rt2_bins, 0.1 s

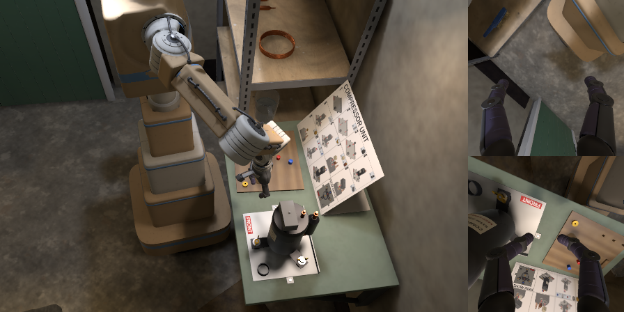R 246 -445 964, -1 -1 -100, -21 98 -1, 40, tips 0 -29 146, 0 27 147. L 40 355 727, 7 6 -100, -69 -72 -9, 126, tips 0 74 146, 0 -73 147. Base. Camera -40 -1059 2181, 17 52 -84, 97 -25 4

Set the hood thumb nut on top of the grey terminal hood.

0 127 140 114 129 128 134 244 128 140 125 128 113 122 128 128 128 128 128 128 0 128 128 128 128 128 128 128 128 128
